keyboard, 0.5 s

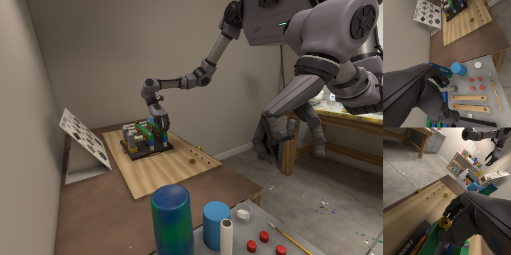R -174 324 966, 0 100 0, 65 0 -76, 31, tips 15 24 124, 23 70 125, 5 70 125, -11 40 66, -27 38 60. L 183 168 314, 17 92 -34, 87 -30 -40, 65, tips 15 -7 125, 24 -86 125, 5 -87 125, -11 -40 66, -27 -37 60. Base. Camera 466, -2 32 95, 100 5 0

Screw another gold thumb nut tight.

R> r1 s1 q7 x8 index 0 -2 0 middle 0 -4 0
